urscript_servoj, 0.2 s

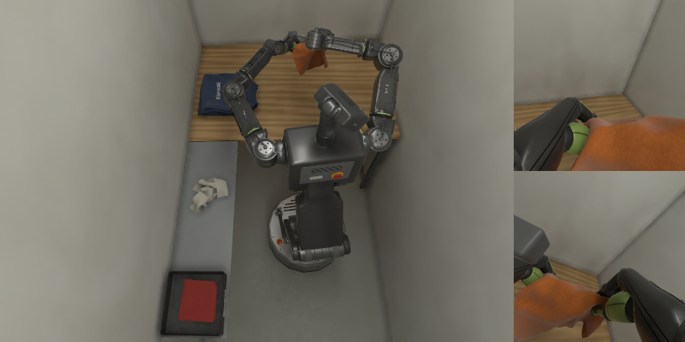R joints 121 18 -94 89 67 -104 94, 553 -95 453, 21 -13 -97, 82 -51 25, 0, tips 13 40 126, 22 53 126, 5 54 129, -12 47 122, -28 48 109. L joints 95 22 -87 68 105 -39 45, 636 -45 359, -14 -72 -68, -98 20 -1, 0, tips 16 -40 125, 22 -49 125, 8 -50 127, -12 -47 121, -28 -49 110. Torso joints 444. Base. Camera -580 245 1489, 46 1 -89, -10 -99 -7
servoj([2.1073, 0.3162, -1.6443, 1.5609, 1.1736, -1.8193, 1.6390]) # right
rq_move(255) # right
set_thumb([0.013, 0.040, 0.126]) # right
set_index([0.022, 0.053, 0.126]) # right
set_middle([0.005, 0.054, 0.129]) # right
set_ring([-0.012, 0.047, 0.122]) # right
set_little([-0.028, 0.048, 0.109]) # right
servoj([1.6573, 0.3871, -1.5200, 1.1784, 1.8413, -0.6888, 0.7818]) # left
rq_move(255) # left
set_thumb([0.016, -0.040, 0.125]) # left
set_index([0.022, -0.049, 0.125]) # left
set_middle([0.008, -0.050, 0.127]) # left
set_ring([-0.012, -0.047, 0.121]) # left
set_little([-0.028, -0.049, 0.110]) # left
set_torso([0.444])
set_base([0.000, 0.000, 0.0000])

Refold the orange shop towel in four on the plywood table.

set_thumb([0.020, 0.082, 0.105]) # right
set_index([0.019, 0.030, 0.116]) # right
set_middle([0.005, 0.037, 0.119]) # right
servoj([1.6794, 0.3696, -1.4861, 1.1154, 1.8828, -0.8028, 0.6432]) # left
set_thumb([0.019, -0.077, 0.105]) # left
set_index([0.018, -0.030, 0.115]) # left
set_middle([0.005, -0.037, 0.119]) # left
